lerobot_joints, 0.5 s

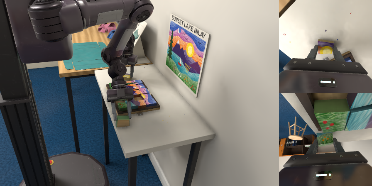R joints 97 -12 -144 105 -75 14 114, 300 -193 836, -8 -70 -71, 99 -11 0, 52. L joints 97 38 -128 104 -56 -3 -155, 433 193 829, 0 0 -100, 78 -62 0, 51. Torso joints 758. Base. Camera 91 -945 1445, 30 79 -53, 94 -33 4
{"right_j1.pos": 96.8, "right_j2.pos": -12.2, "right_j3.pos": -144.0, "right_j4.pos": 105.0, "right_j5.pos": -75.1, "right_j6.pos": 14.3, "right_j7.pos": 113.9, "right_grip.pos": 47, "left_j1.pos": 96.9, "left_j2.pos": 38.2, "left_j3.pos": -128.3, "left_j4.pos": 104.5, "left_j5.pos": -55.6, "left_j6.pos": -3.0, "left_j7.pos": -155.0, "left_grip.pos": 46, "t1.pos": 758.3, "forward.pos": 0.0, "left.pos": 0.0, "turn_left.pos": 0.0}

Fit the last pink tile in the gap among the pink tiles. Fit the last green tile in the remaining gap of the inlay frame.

{"right_j1.pos": 105.1, "right_j2.pos": -0.1, "right_j3.pos": -141.7, "right_j4.pos": 117.1, "right_j5.pos": -68.2, "right_j6.pos": 6.3, "right_j7.pos": 112.1, "right_grip.pos": 38, "left_j1.pos": 96.8, "left_j2.pos": 38.1, "left_j3.pos": -128.3, "left_j4.pos": 104.4, "left_j5.pos": -55.5, "left_j6.pos": -3.1, "left_j7.pos": -155.0, "left_grip.pos": 37, "t1.pos": 759.5, "forward.pos": -0.1, "left.pos": -0.2, "turn_left.pos": 0.0}
